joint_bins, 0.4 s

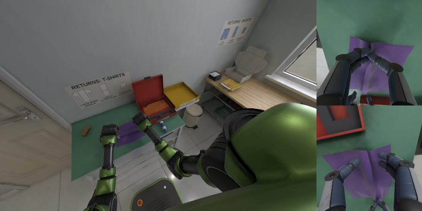R joints -17 10 96 -14 -68 -159, 574 -98 823, 0 0 -100, -100 5 0, 41, tips 0 -30 146, 12 28 147, -12 29 147. L joints -17 9 97 -15 -69 -157, 571 99 823, 0 0 -100, 100 8 0, 0, tips 0 6 143, 12 -7 145, -12 -7 145. Torso joints 612. Base. Camera 104 -34 1615, 60 -29 -75, -43 -90 0

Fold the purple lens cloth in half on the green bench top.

127 130 114 126 140 132 85 128 128 128 128 128 128 128 128 128 128 128 128 128 128 128 0 128 128 128 128 128 128 128 128 128 128 128 128 128
